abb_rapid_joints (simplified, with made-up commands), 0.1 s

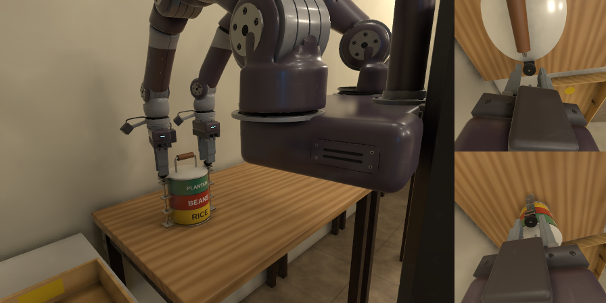R joints -14 44 30 73 0 32 118, 497 -82 186, 0 0 -100, -97 25 0, 36. L joints -13 48 28 69 0 35 -102, 520 80 187, 1 0 -100, -90 43 -1, 36. Torso joints 934. Base. Camera -151 535 444, 65 -72 -26, -75 -66 -3
T_ROB_R: MoveAbsJ [-13.8,44.2,30.0,73.5,-0.1,32.4,118.5], v10, fine, tool0;
T_ROB_R: g_MoveTo 35.7;
T_ROB_L: MoveAbsJ [-13.4,47.6,27.9,68.7,-0.2,34.9,-102.2], v10, fine, tool0;
T_ROB_L: g_MoveTo 35.8;
Set_torso [934.4];
Set_base [0.0,0.0,0.0];

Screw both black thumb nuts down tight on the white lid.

T_ROB_R: MoveAbsJ [-13.8,39.9,29.1,75.7,-0.1,35.4,118.5], v200, fine, tool0;
T_ROB_L: MoveAbsJ [-13.3,43.4,27.2,70.8,-0.2,37.7,-102.4], v200, fine, tool0;
